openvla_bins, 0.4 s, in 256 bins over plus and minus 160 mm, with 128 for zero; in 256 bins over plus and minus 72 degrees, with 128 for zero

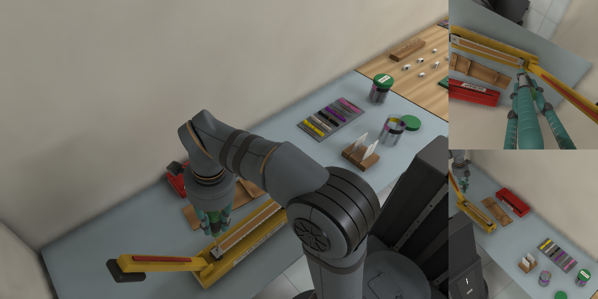R -22 174 769, 3 66 75, 21 73 -65, 31. Base. Camera 924, -4 -66 -75

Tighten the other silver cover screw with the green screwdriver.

128 126 129 125 68 60 39 128 128 128
